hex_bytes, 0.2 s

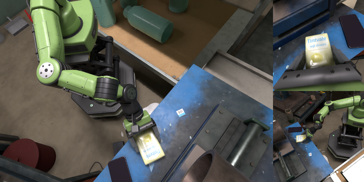R -27 618 52, 29 70 -66, -91 0 -41, 84. Camera 644, -10 91 40, 99 11 0

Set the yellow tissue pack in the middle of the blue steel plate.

8008008008008008001DF
